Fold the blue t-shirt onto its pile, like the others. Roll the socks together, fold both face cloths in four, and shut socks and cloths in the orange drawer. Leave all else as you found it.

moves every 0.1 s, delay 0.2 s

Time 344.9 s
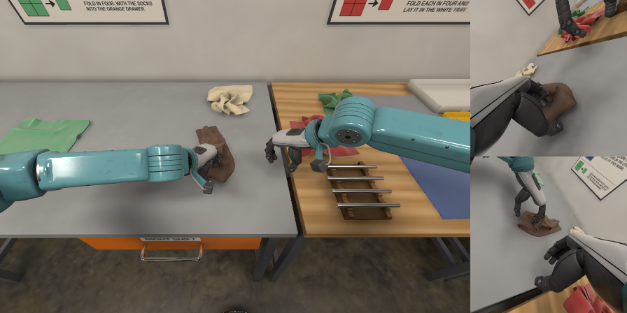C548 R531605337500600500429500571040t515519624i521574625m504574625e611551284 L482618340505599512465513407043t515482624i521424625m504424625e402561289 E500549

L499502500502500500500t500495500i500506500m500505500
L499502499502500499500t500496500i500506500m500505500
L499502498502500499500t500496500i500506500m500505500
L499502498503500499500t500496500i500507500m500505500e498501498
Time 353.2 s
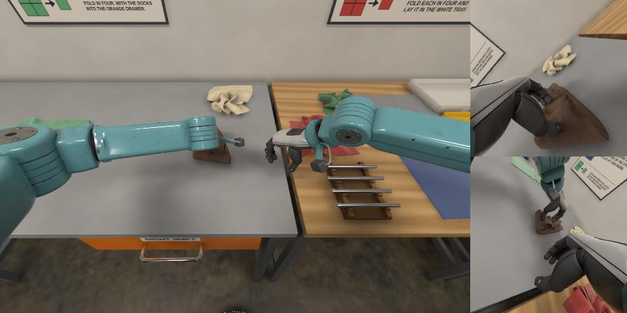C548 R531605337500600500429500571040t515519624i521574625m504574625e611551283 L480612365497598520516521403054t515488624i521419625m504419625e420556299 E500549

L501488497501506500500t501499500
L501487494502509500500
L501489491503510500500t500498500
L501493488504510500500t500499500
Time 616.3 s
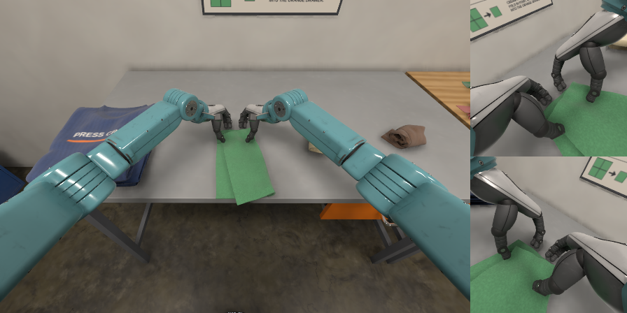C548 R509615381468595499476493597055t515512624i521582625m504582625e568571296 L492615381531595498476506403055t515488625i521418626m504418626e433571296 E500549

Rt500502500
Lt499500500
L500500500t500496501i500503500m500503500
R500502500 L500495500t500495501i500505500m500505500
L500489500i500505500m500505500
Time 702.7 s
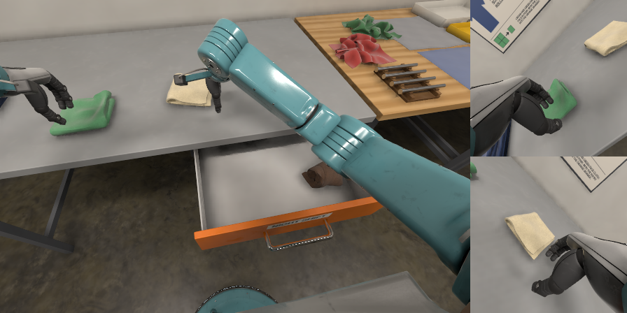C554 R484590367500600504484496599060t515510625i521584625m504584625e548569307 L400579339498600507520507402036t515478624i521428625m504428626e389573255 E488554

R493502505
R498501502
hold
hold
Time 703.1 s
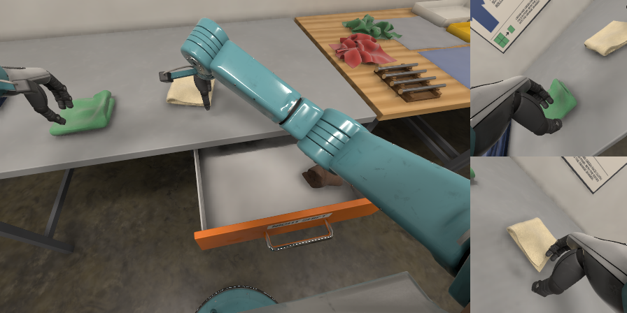C554 R479591369500600505485495599060t515510625i521584625m504584625e543567307 L400579339498600507520507402036t515478624i521428625m504428626e389573255 E488554

R492501503500501500500
R484501507499502500500
R478501509499503500500e476480501
R477502510499503500500e475475501
R481504510499503500500e478477500
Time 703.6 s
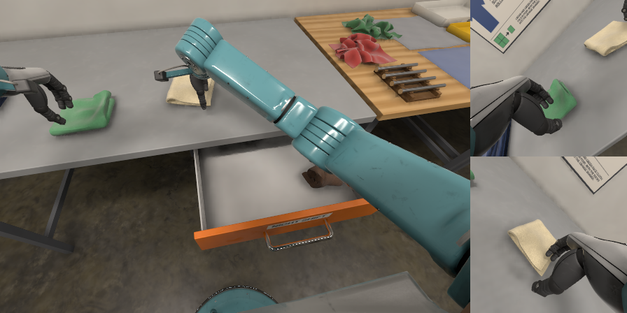C554 R475591371499600504487496599060t515510625i521584625m504584625e537563307 L400579339498600507520507402036t515478624i521428625m504428626e389573254 E488554

R486507508499502500500e483482499
R492509506e489489499
R496510503499500501500e494495499
R498510501e498499500
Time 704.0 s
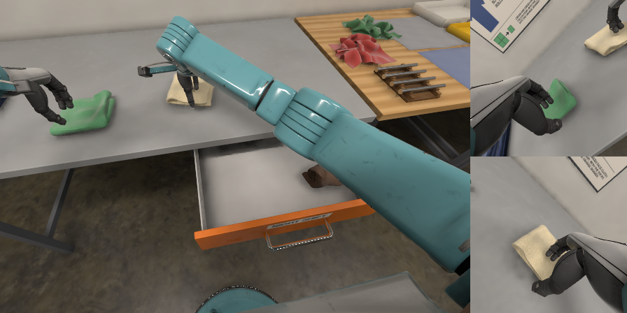C554 R467594375500600502491498600060t515510625i521584625m504584625e529555307 L400579339498600507520507402036t515478624i521428625m504428626e389573254 E488554

R499508501
R500506500
R500505500i500500501e502499501
hold
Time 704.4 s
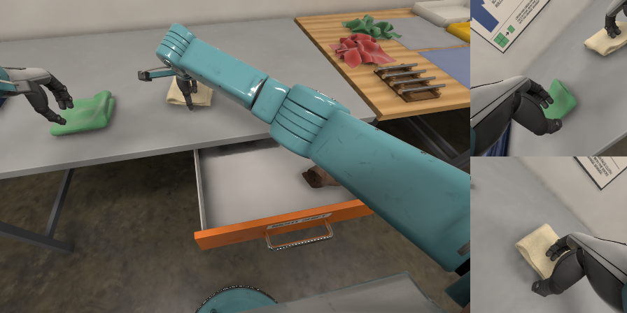C554 R467597376499600502491498600060t515510625i521584625m504584625e528555307 L400579339498600507520507402036t515478624i521428625m504428626e389573255 E488554

hold
hold
Rm500501500
R501502500
R502502499
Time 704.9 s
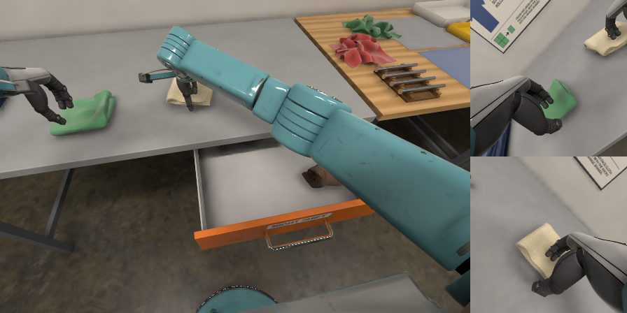C554 R466598376499600502491498600060t515510625i521584626m504584625e529554307 L400579339498600507520507402036t515478624i521428625m504428626e389573255 E488554

R503502498
R506502498499499499500e510500504
R509502497m500500501e514500505
R511502496499499500500e517503506
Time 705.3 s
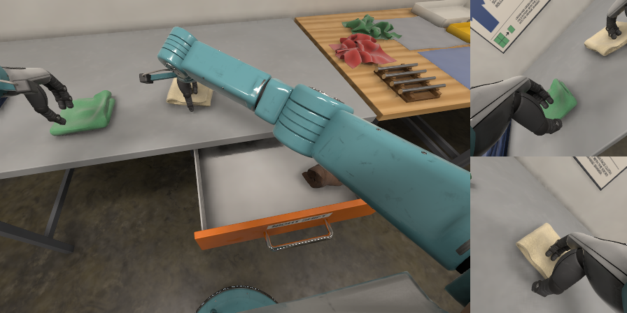C554 R467598375500600502490498599061t515510625i521585626m504585625e531555308 L400579339498600507520507402036t515478624i521428625m504428626e389573255 E488554

R512502494499498500500
R513502494499498500500i499499499m500499500
R515502494499498499500
R517502494499497499500m500498500
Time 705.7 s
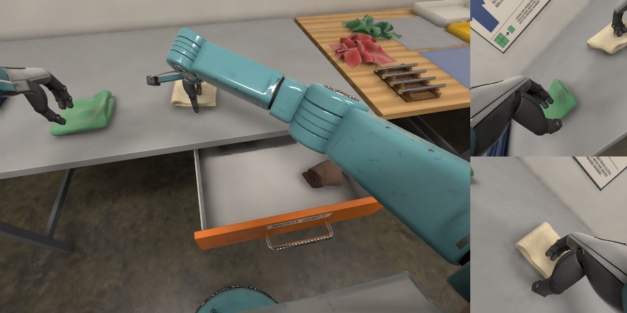C554 R472598373499600502487498599061t515510625i521585626m504586626e539557310 L400579339498600507520507402036t515478624i521428625m504428626e389573255 E488554

R518502494499497500500
R519502494499498500500i500499500
R521502494499498500500
R522502493499497499500
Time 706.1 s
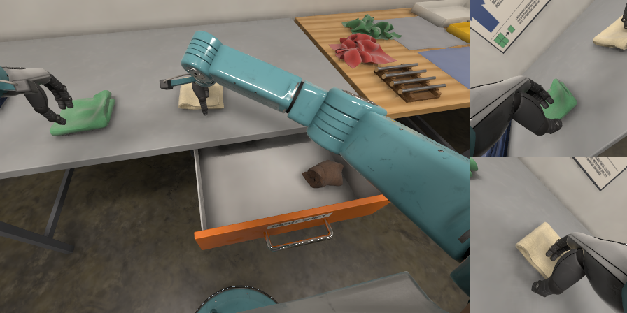C554 R478598371499600502484498599060t515510625i521584625m504585626e546559311 L400579339498600507520507402036t515478624i521428625m504428626e389573255 E488554

R524502493499497499500
R525502493499498500500i500499501
R526502493499498500500
R522502494499498499500
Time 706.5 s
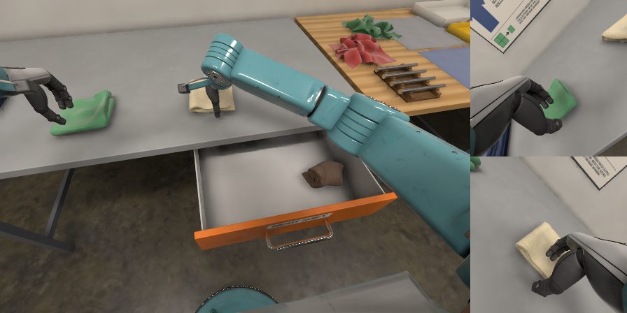C554 R488598368499600503479497598060t515510625i521584625m504584626e559563311 L400579339498600507520507402036t515478624i521428625m504428626e389573255 E488554

R516502495499498499500m499499499
R509502497
hold
R502502500
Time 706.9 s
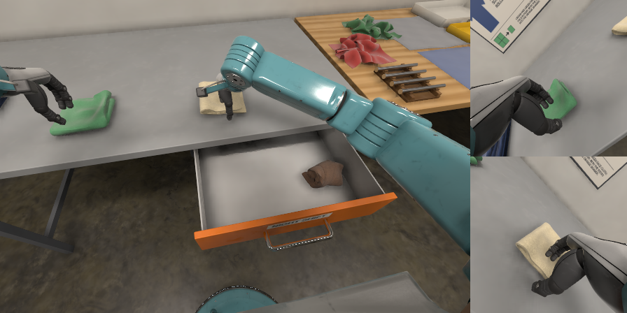C554 R494598366499600503477497597060t515510625i521584626m504584625e566564311 L400579339498600507520507402036t515478624i521428625m504428626e389573255 E488554

R502502500
hold
R506502500m500500501
R511502499499499500500
R517502498499498500500
R521502497499497499500i500500499
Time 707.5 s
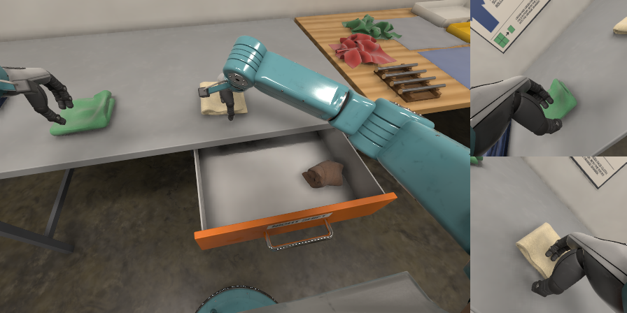C554 R496598365499600502476498597060t515510625i521584626m504584625e569564310 L400579339498600507520507402036t515478624i521428625m504428626e389573255 E488554

R522502497499497499500
R522502496499497500500
R522502495499497500500
R522502495m501499500
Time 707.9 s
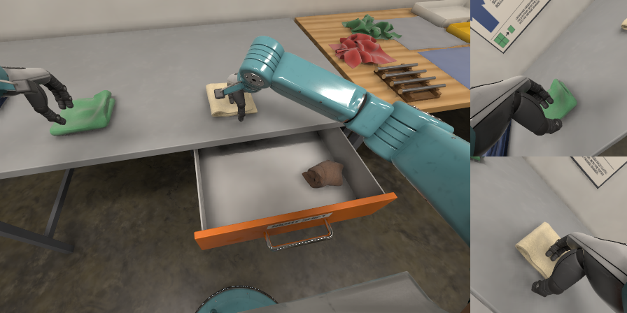C554 R504598364499600502472498596060t515510625i521584625m504584625e577565308 L400579339498600507520507402036t515478624i521428625m504428626e389573255 E488554

R521502494499498499500
R521502493499497499500
R521502493500497500500i499499501m500499500
R521502493500497500500
